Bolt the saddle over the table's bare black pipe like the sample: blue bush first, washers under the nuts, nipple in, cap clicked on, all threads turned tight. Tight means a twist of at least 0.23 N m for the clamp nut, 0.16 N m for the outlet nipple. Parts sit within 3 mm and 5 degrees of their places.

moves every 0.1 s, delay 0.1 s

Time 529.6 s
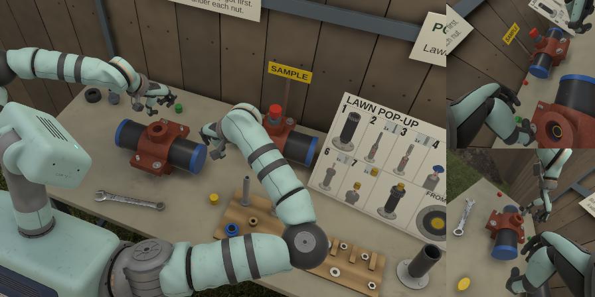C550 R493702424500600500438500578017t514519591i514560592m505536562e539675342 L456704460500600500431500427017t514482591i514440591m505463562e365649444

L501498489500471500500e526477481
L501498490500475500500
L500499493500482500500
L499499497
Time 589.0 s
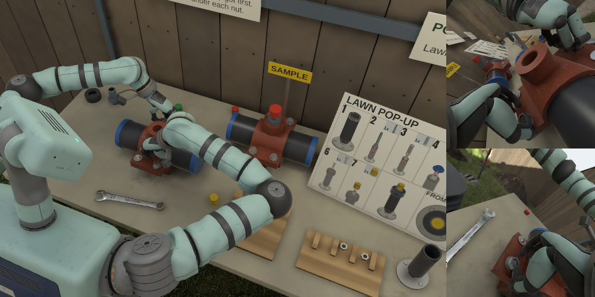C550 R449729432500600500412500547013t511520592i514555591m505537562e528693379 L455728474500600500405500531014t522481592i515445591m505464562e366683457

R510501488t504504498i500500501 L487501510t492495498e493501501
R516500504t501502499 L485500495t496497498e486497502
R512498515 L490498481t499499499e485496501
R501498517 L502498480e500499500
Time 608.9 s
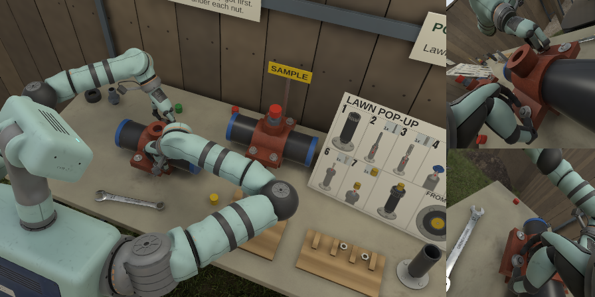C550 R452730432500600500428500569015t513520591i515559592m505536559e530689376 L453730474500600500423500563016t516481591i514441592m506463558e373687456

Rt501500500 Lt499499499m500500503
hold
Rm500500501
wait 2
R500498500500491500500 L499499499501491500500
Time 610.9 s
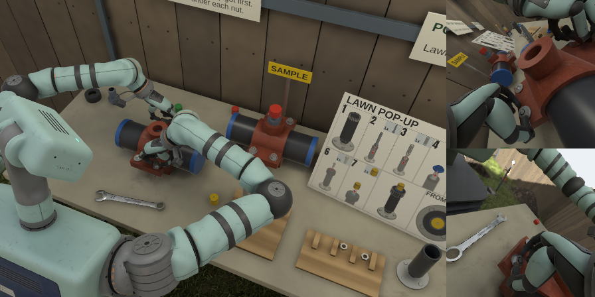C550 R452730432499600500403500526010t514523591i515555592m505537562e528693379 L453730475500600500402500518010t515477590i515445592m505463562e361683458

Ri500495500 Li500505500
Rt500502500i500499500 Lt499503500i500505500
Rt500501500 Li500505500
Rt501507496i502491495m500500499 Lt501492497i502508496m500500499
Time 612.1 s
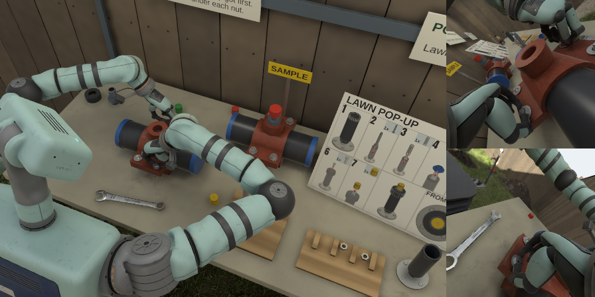C550 R451730432500600500410500543005t513526591i515551592m506537556e529691378 L453729475500600500406500535005t516474591i515449593m506463556e363685458

R501499500500518500500m500500498 L501500498500518500500m500500498e520504497
R501499500500517500500 L501500497500517500500
R502499500500515500500 L500500497500515500500
R502499500500513500500t508524483m500501498 L500500497500513500500
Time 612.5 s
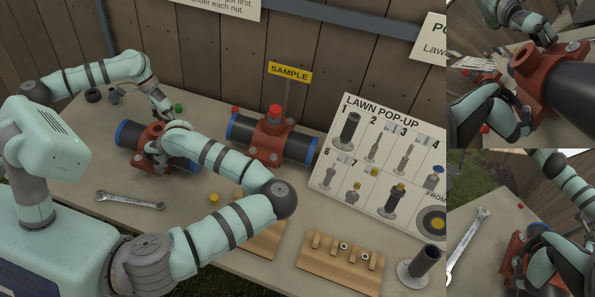C550 R451730432500600500424500565005t510526591i516551592m506537554e530688376 L453729475500600500419500559005t519474591i515449593m506463554e372687457

R502499500500511500500 L500500497501511500500e515509496
R502499500500510500500 L500500497501510500500
R502499500500510500500 L500500497500510500500
R502499500501510500500 L499500497500510500500e515507496
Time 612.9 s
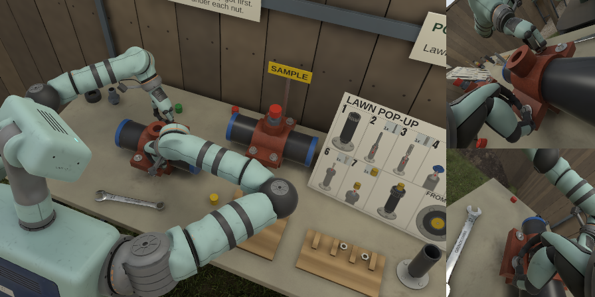C550 R451729432500600500434500576005t508526591i516551592m506538552e530687376 L453729475500600500428500570005t521474591i515449593m506463553e377689455

R503499500501510500500 L499500496500510500500t495476483i506524478m500499499
R503499501500508500500t512524483 L499500496500508500500
R503499501500505500500 L499500497500505500500
L499500497
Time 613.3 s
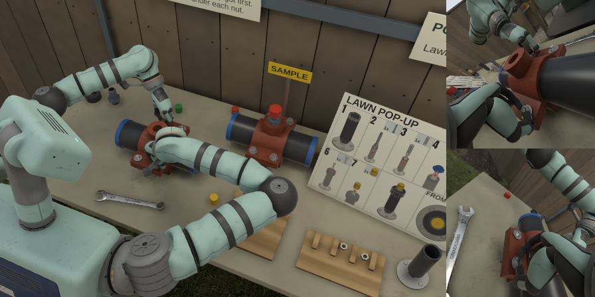C550 R451729432499600500442500581005t507526591i516551592m506538552e530686376 L453729475500600500435500576005t521474591i515449593m506462553e380690454

hold
hold
Rt508514492i502487492 Lt497487493i503515491
Rt499500500i500499500 Lt501500500i500501500
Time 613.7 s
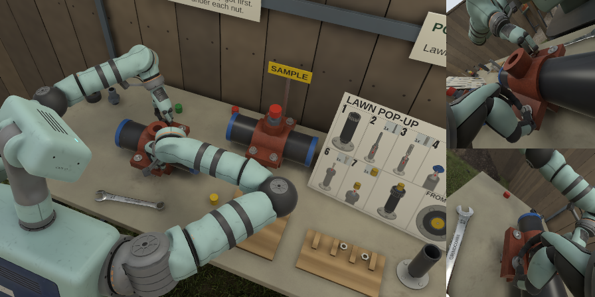C550 R451729432499600500442500581006t508526591i516551592m506538552e530686376 L453729475500600500435500576005t521474591i515449593m506462553e381690454

Rt500499500i501501500 Lt500501500i500499500
Rt499498500i501501500 Lt500502500i500498500
Rt500497500i500502500 Lt500502500i500497500
Rt500497500i500502500 Lt500503500i500497500
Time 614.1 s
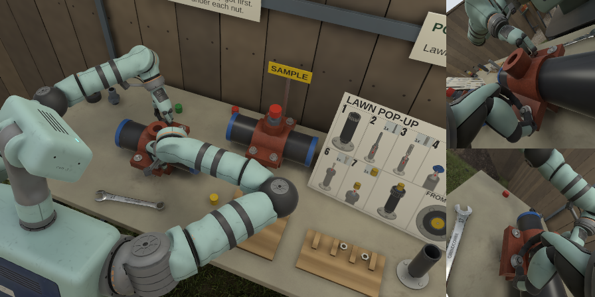C550 R452730432499600500443500582008t507525591i516553593m506538552e530686376 L453729474500600500436500577008t522476591i515448593m506462553e380690454

Rt502495500i499506499m500499504 Lt497507500i499493499m500501504
Rt504496500i498506499m500498506 Lt494505500i499495499m500500505
Rt505498500i498504499m500499507 Lt494501500m500500505
Rt504500500i499500500m500500505 Li500500499m500500505
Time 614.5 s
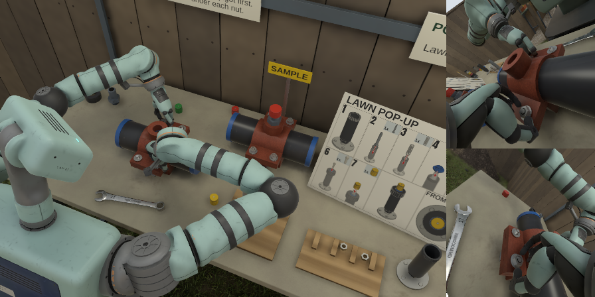C550 R452730432499600500443499582015t510520591i515559592m506536557e530686376 L453729474500600500436500577016t518481591i514442592m506463557e380690454

Rt503501500i500499500m500500504 Lm500501504
Lt499499499m500501504
hold
hold
hold
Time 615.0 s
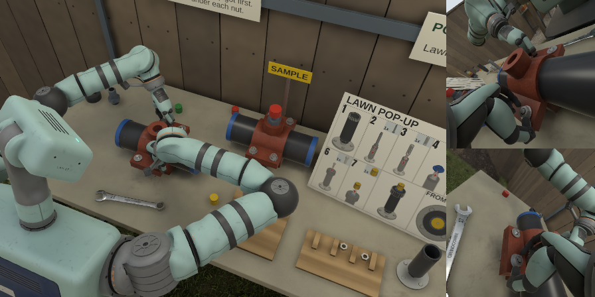C550 R452730432499600500443499582014t514521591i514559592m506536562e530686376 L453730474500600500436500577014t515479590i514442592m506464562e380690454

hold
L498499499
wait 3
R499499499500490499500 L498498498500489500500
R499499499500480499500 L497498498500478500500
R499498500500477500500 L497499499500475500500
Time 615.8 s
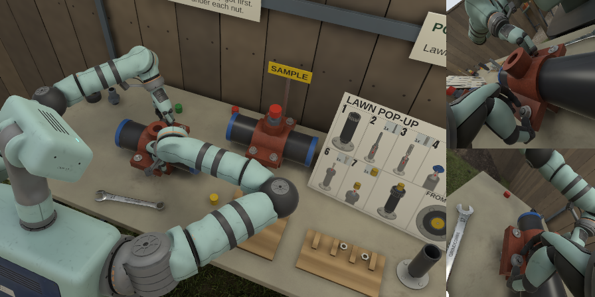C550 R452730432500600500435500576014t514521591i514559592m506536562e530687376 L453730474500600500428500569014t515479590i514442592m506464562e374691456

R499498500500477500500 L498499500500474500500
R499499499500476500500 L499498500500474499500
R498499499500478500500 L499498499500477499500
R498499499500486500500 L499498499500486500500
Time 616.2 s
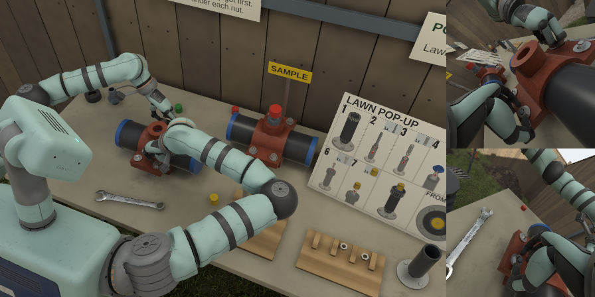C550 R452730432500600500412500548014t514521591i514559592m506536562e529689377 L453729475500600500407500537014t515479590i514442592m506464562e364690458

L499499499500495500500
R500499499
hold
L499498499
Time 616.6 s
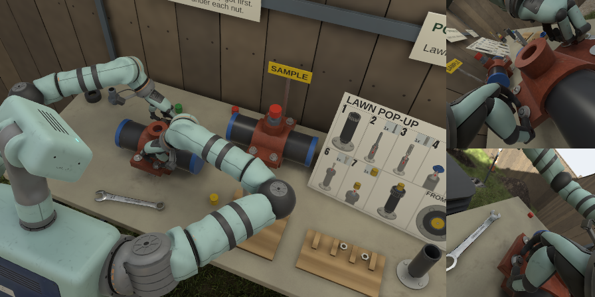C550 R452730432500600500409500541014t514521591i514559592m506536562e529690377 L453730475500600500404500529014t515479590i514442592m506464562e363689458

hold
Rt500502500i500497500 Lt500498500i501503500
Rt501504500i501495500 Lt500496500i501505500
Ri501495500 Lt500496500
Rt501503500i501495500 Lt500497500i500505500
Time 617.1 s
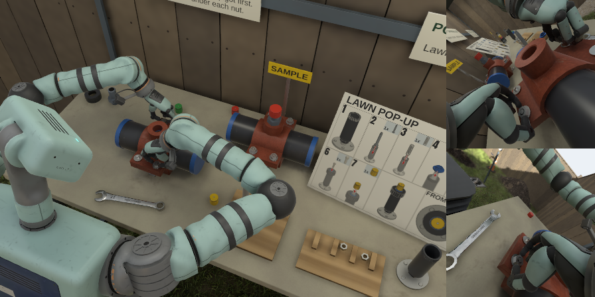C550 R452730432500600500409500541009t514524591i515554592m506536562e529690377 L453730475500600500404500529009t515476590i515446592m506464562e363689458

Ri500495500 Lt500498500i500505500
Rt500502500i499500500 Lt500501500i501505500
Ri500501499 Lt500497499i501504498m500500499
Rt500507496i502490495m500500499 Lt501487494i503513492m500500498
Rt502516490i504481488m500500498 Lt502478488i504520485m500500497
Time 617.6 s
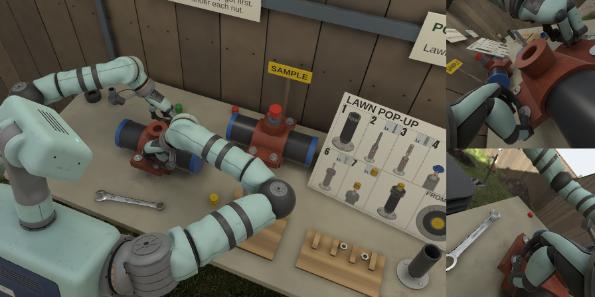C550 R452730432500600500409500541006t515526591i515553592m506536562e529690377 L453730474500600500404500529006t515475590i516449592m506464562e363689458

Rt503522485i506476483m500500497 Lt503477486i503521483m500500497
R499498499500501500500i505477483m500500497 L499498498500501500500t503476485i502523482m500500497
R500498499500507500500t503523485i505476483m500500497 L500498500500507500500m500500497
R500499499500514500500m500500497 L500499500500513500500t505476484
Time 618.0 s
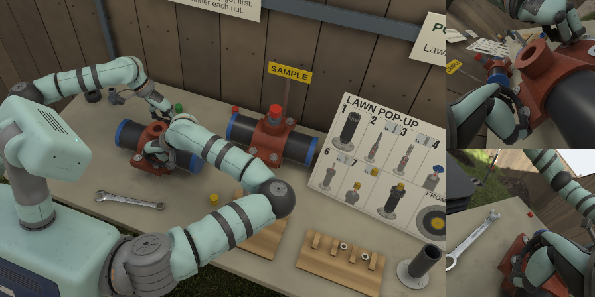C550 R452730432500600500409500542005t515526591i515551592m506536559e529690377 L453730474500600500404500530005t513474590i516449592m506464559e363689458

R500499499500517500500i505476482 L500499500500516500500i505524481m500500497
R500499499500518500500t504524484m500500497 L500499499500517500500
R501499499501518500500 L500499499500517500500
R501499499501518500500 L500499499500516500500i506524480m500499498
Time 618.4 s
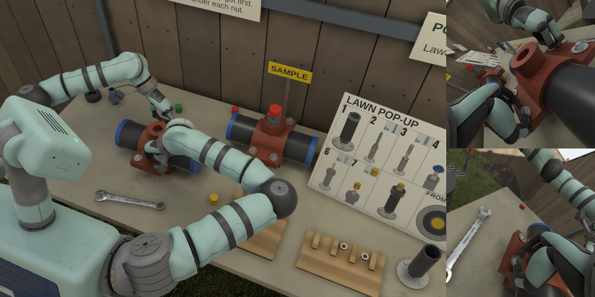C550 R451729432500600500423500564004t511527591i516551592m506536555e530687376 L453729474500600500415500553005t516474591i515449593m506464555e370691457

R501499499500516500500t508523483m500501498 L500500499501514500500
R501499500500514500500 L500500498501513500500
R502499500500512500500 L500500498500511500500
R502499500500511500500 L499500498500509500500
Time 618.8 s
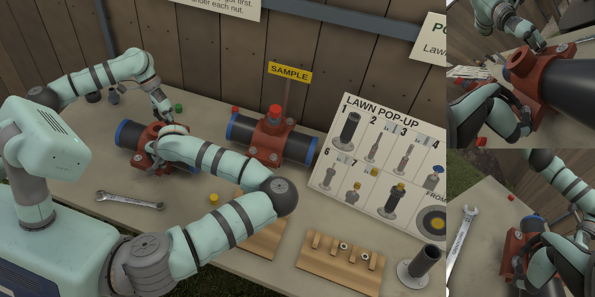C550 R451729432500600500439500579005t509526591i516551592m506537553e530685376 L453729475500600500427500569005t519474591i515449593m506463553e377691455

R502499500500510500500 L499500498500509500500
R502499500500510500500 L499500498500509500500
R502499500500510500500t511524482m500501500 L499500498500509500500
R503499500500510500500 L499500498501508500500e513504495
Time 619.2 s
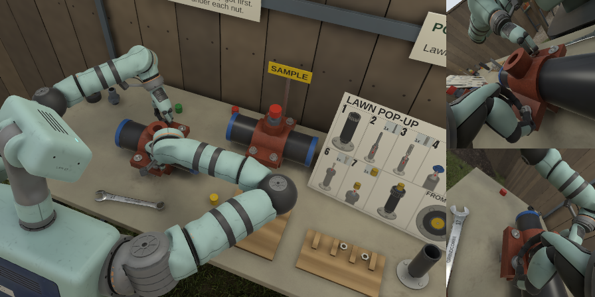C550 R451729432500600500450500587005t508526591i517551592m506537553e529684377 L453729475500600500436501577005t521474591i515449593m506463553e381691454

L499500497501505500500
hold
Rt513524482i504477481 L498500498t495476483i506524479m500500499
L498500498500501500500
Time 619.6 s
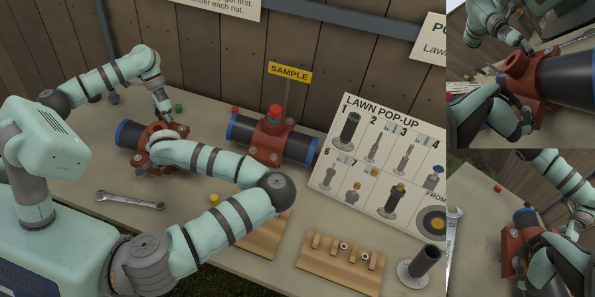C550 R451729432499600500455500589005t507527591i517551592m506538553e529684378 L453729475501600500441500580005t521474591i515449593m506463553e383692453

hold
Rt514524481
Rt511520489i502480486 Lt498481489i505520485
Rt504507497i500493497 Lt498493497i502508496
Rt500499500i500501500 Lt500501500i500499500
R502499500501502500500t500498500 Lt500502500
Rt500497500i500502500 Lt500502500i500498500
R500499499t500497500i500502500 Lt500503500i500497500
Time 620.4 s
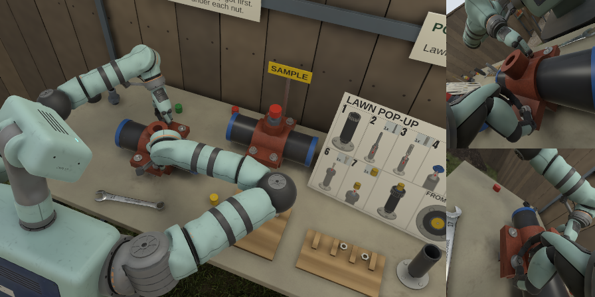C550 R452729432499600501456499590007t507526591i517553593m506538553e529684378 L453730474500600500441500581007t522475591i515447593m506463552e383692453

Rt500495500i499505500m500500501 Lt498506500i499494499m500500502
Rt503495500i499507499m500499504 Lt496505500i499493499m500500505
Rt505497500i498504499m500500505 L499498498t495502500i500496499m500500506
Rt505499500m500500505 Lt495500500i500499499m500500505
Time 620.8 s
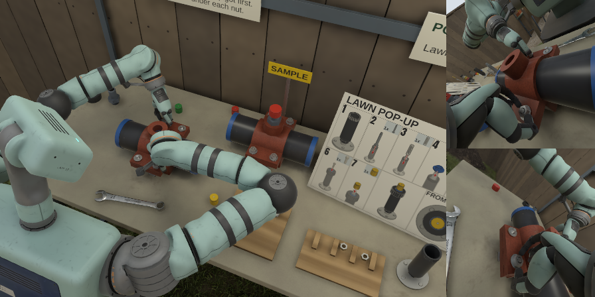C550 R452730432499600501457499590015t509520591i516559592m506537555e529684377 L453730474500600500441500581015t519480591i514441592m506463556e382692453

Rm500500505 Lm500500505
Rt502500500i499499500 Lt498500500i500501500m500501504
Rm500499503
hold
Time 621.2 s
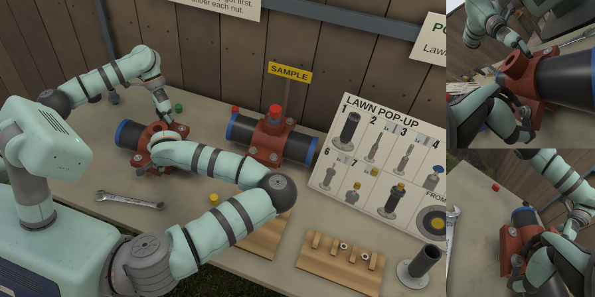C550 R452730432499600501457499590015t513520591i514559592m506537561e529684377 L453730474500600500441500581014t515480591i514441592m506464562e382692453

hold
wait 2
R499499499499500499500
hold
R498499499500500500500
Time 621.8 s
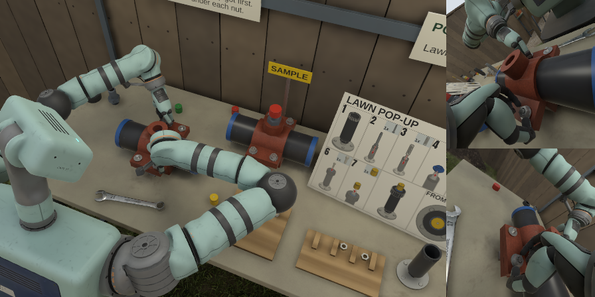C550 R452730432500600500457500590015t514520591i514558592m506537562e529683378 L453730474500600500441500581014t515480591i514442592m506464562e382692453

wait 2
Lt499500500
hold
R499498499
R499495499 L499496499
R500492499 L499492499
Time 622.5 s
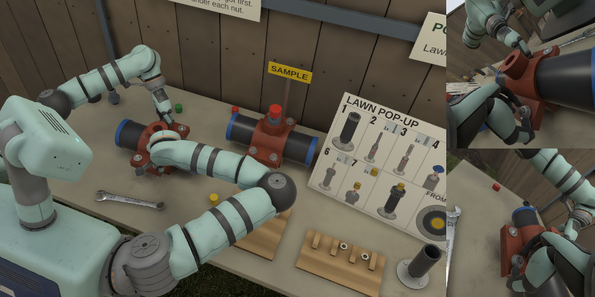C550 R452730432500600500457500590015t514520591i514558592m506537562e529683378 L453729474500600500441500581014t514480591i514442592m506464562e382692453

R500488499 L498487498e506499498
R499484499 L498483498e507499498
R499476499 L499475498e509493497
R501468500 L499466497e510486498
